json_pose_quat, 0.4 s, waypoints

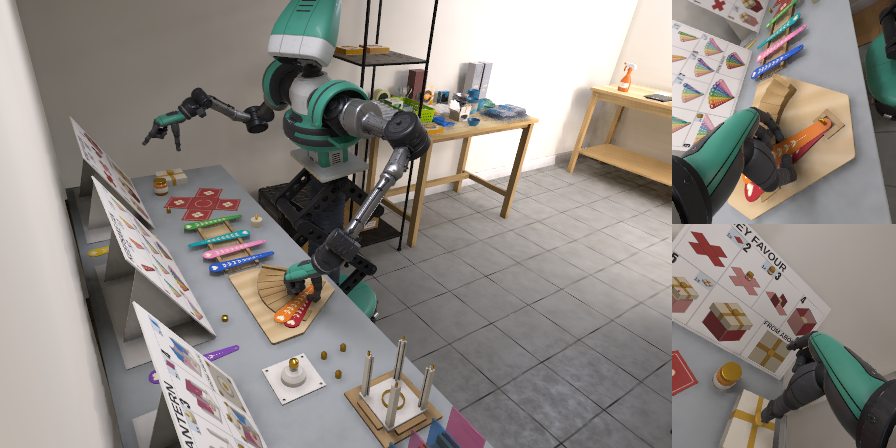R 513 -269 161, 30 -3 -95, 95 0 30, 72, tips 15 -12 123, 15 106 124, 6 44 75, -10 40 67, -21 39 59. L 328 555 9, 6 6 -100, -58 82 2, 13, tips 17 -27 107, 18 -65 108, 6 -45 62, -10 -43 56, -22 -42 51. Base. Camera 717 1381 747, -43 -76 -49, -88 47 6
{"right": {"position": [0.513, -0.269, 0.161], "rotation": [0.119, 0.699, 0.699, 0.097], "gripper": 0.072, "thumb": [0.015, -0.012, 0.123], "index": [0.015, 0.106, 0.124], "middle": [0.006, 0.044, 0.075], "ring": [-0.010, 0.040, 0.067], "little": [-0.021, 0.039, 0.059]}, "left": {"position": [0.328, 0.555, 0.009], "rotation": [0.038, -0.302, 0.952, 0.021], "gripper": 0.013, "thumb": [0.017, -0.027, 0.107], "index": [0.018, -0.065, 0.108], "middle": [0.006, -0.045, 0.062], "ring": [-0.010, -0.043, 0.056], "little": [-0.022, -0.042, 0.051]}, "base": [0.000, 0.000, 0.000]}

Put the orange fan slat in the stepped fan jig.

{"right": {"index": [0.016, 0.106, 0.124], "middle": [0.006, 0.043, 0.075]}, "left": {"position": [0.328, 0.554, 0.009], "rotation": [0.038, -0.300, 0.953, 0.021], "gripper": 0.017, "thumb": [0.017, -0.023, 0.107], "index": [0.017, -0.069, 0.108], "middle": [0.006, -0.044, 0.064], "ring": [-0.011, -0.043, 0.057], "little": [-0.021, -0.041, 0.051]}}
